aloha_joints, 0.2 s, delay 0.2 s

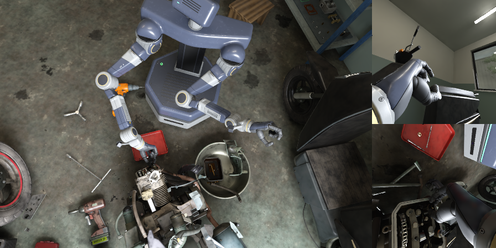R joints 32 65 -90 66 -83 52 8, 603 -49 288, 69 57 -44, -65 25 -71, 16, tips 15 31 124, 24 62 125, 6 63 125, -10 40 66, -22 39 59. L joints -40 52 83 113 -35 15 14, 453 483 677, 66 75 4, 40 -32 -86, 12, tips 18 -28 106, 17 -66 108, 6 -43 74, -10 -40 66, -22 -39 60. Torso joints 23. Base. Camera 881 62 1641, -38 1 -92, -24 97 11
[-0.707, 0.903, 1.447, 1.975, -0.610, 0.257, 0.250, 0.13, 0.018, -0.028, 0.106, 0.017, -0.066, 0.108, 0.006, -0.043, 0.074, -0.010, -0.040, 0.066, -0.022, -0.039, 0.060, 0.565, 1.130, -1.578, 1.151, -1.445, 0.905, 0.140, 0.17, 0.015, 0.031, 0.124, 0.024, 0.062, 0.125, 0.006, 0.063, 0.125, -0.010, 0.040, 0.066, -0.022, 0.039, 0.059, 0.023, 0.000, 0.000, 0.000]

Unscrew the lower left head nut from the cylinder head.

[-0.707, 0.903, 1.448, 1.975, -0.610, 0.257, 0.250, 0.13, 0.018, -0.027, 0.106, 0.017, -0.067, 0.108, 0.006, -0.044, 0.073, -0.010, -0.040, 0.066, -0.022, -0.039, 0.060, 0.591, 0.889, -1.307, 0.905, -0.984, 1.042, 0.197, 0.16, 0.015, 0.031, 0.124, 0.024, 0.061, 0.125, 0.006, 0.063, 0.124, -0.010, 0.040, 0.066, -0.022, 0.039, 0.059, 0.023, 0.000, 0.000, 0.000]
